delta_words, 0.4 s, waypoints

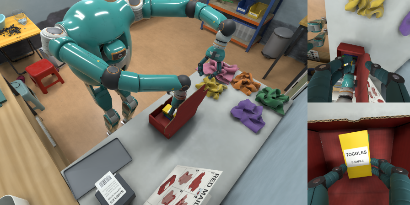R 136 789 536, 0 100 0, 71 1 71, 50, tips 0 -34 145, 12 32 146, -12 34 147. L 283 626 666, -21 94 -28, 81 1 -58, 29, tips 0 23 145, 12 -22 147, -12 -22 147. Base. Camera 1633, 1 79 61, 100 -2 0

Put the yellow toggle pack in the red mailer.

R right 1 down 17 near 1 tipaway 0 close 15t500522493i500483495m500482495 L right 0 tipaway 0 close 1t500500500i500500500m500500500 B500500500
